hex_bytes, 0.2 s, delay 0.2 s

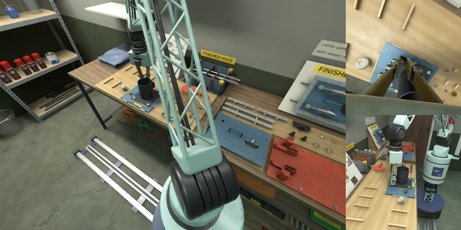R -194 612 847, 0 100 0, 96 0 -28, 21. Base. Camera 678, 0 74 67, 100 0 0

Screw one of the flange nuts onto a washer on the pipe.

86B9A37E98028064D1DA9800800800
